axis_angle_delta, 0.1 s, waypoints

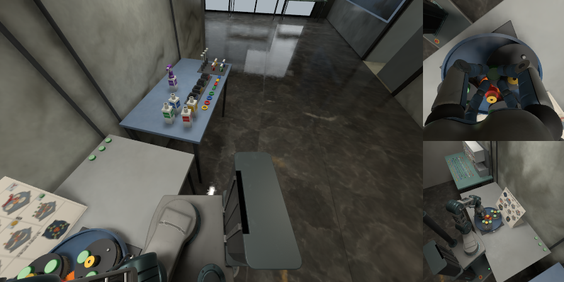R 355 250 136, 0 0 -100, 100 -1 0, 31, tips 0 -26 157, 24 0 156, 0 24 156, -24 0 156. Base. Head -90 52. Camera -60 88 745, 0 -62 -79, -100 0 0

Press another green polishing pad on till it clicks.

position: 0.0 0.0 0.2; gripper: 3.0; thumb: 0.0 0.2 -0.1; index: -0.1 0.0 0.0; middle: 0.0 -0.2 0.0; ring: 0.1 0.0 0.0
base: 0.0 0.0 -0.1
head: 0.1 0.0
